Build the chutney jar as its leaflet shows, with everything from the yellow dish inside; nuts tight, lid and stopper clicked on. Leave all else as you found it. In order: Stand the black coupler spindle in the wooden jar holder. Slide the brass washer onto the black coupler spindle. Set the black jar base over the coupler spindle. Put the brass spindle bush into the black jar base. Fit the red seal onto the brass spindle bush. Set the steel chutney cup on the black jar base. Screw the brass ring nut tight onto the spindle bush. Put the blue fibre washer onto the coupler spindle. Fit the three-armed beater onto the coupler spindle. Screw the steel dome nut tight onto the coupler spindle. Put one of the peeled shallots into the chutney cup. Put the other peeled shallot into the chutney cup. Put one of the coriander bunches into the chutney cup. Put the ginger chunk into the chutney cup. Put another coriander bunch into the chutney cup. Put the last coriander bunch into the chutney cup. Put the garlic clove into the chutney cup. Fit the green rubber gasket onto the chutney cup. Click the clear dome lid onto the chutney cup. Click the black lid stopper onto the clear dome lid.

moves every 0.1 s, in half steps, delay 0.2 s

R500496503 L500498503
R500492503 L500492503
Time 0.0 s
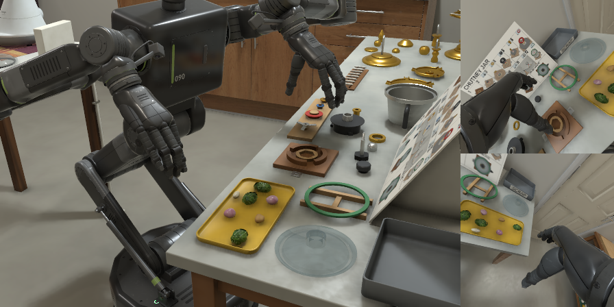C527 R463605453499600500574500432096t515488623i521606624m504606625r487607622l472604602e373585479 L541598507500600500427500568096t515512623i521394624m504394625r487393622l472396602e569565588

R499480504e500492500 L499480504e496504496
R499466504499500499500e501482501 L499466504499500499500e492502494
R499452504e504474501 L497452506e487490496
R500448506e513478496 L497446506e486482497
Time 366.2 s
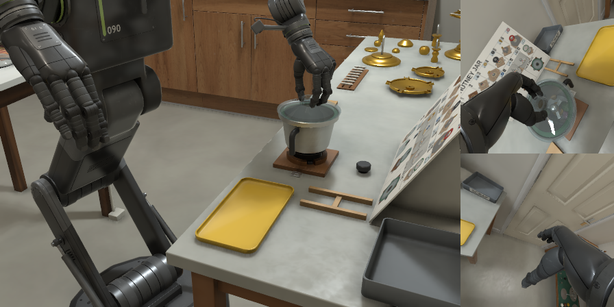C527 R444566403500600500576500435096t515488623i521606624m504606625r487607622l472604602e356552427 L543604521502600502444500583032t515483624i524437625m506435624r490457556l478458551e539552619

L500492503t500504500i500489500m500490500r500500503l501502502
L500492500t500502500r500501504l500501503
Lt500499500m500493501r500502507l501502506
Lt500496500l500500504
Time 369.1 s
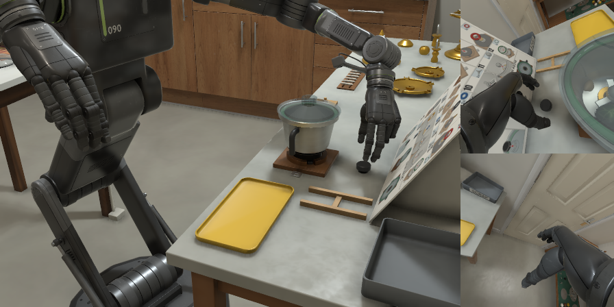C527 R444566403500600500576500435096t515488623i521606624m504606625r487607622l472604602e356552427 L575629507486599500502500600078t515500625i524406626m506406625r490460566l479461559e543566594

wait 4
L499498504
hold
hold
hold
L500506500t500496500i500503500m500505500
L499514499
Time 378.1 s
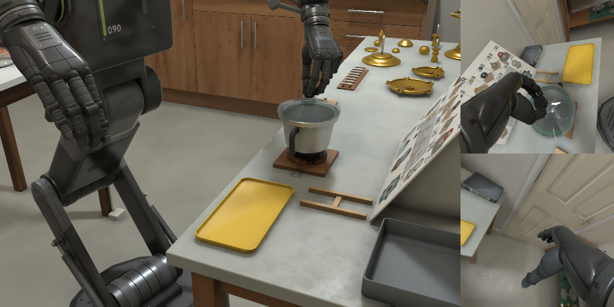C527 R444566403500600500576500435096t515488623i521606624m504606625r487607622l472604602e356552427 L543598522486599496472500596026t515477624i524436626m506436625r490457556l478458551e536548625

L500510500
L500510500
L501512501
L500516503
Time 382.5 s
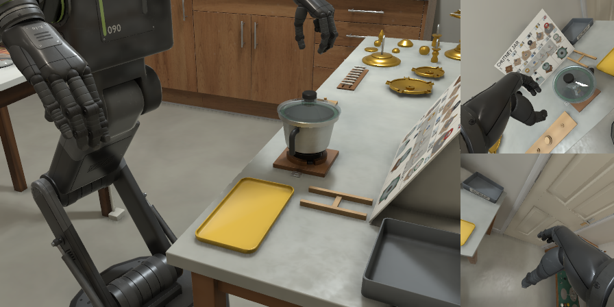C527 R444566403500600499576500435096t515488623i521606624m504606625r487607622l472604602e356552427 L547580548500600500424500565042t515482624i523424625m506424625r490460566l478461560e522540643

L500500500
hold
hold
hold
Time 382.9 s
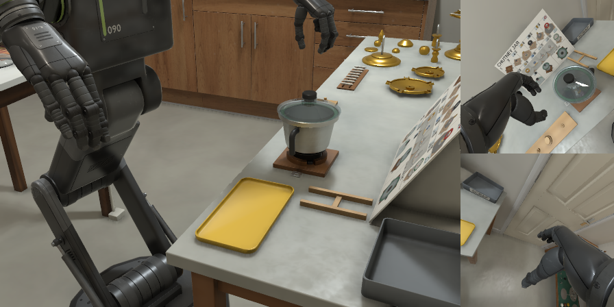C527 R444566403500600499576500435096t515488623i521606624m504606625r487607622l472604602e356552427 L547580548500600500424500565042t515482624i523424625m506424625r490460566l478461560e522540643

hold
hold
hold
hold
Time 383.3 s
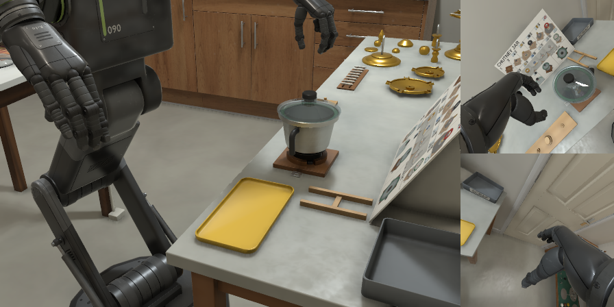C527 R444566403500600499576500435096t515488623i521606624m504606625r487607622l472604602e356552427 L547580548500600500424500565042t515482624i523424625m506424625r490460566l478461560e522540643

done
